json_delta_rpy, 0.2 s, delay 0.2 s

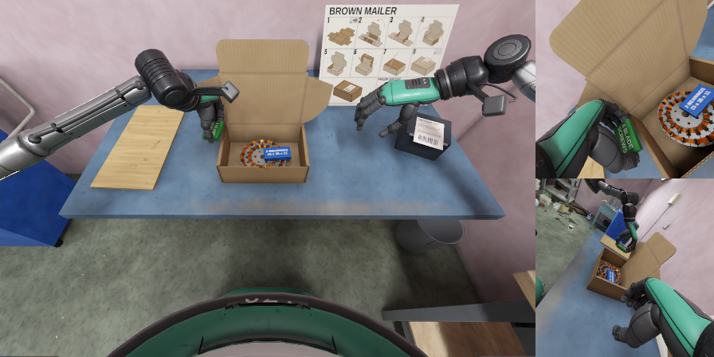R 485 -250 982, 4 20 -98, 28 94 20, 42, tips 14 18 124, 21 76 125, 4 75 125, -13 76 121, -27 77 109. L 520 137 951, -1 1 -100, -99 14 1, 55, tips 15 -10 124, 21 -80 125, 4 -80 125, -13 -80 122, -27 -76 109. Base. Head 0 52. Camera 107 0 1335, 55 0 -83, 0 -100 0

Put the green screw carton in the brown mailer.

{"left": {"position": {"x": -0.4, "y": -28.0, "z": -24.3}, "grip": 0.42}}
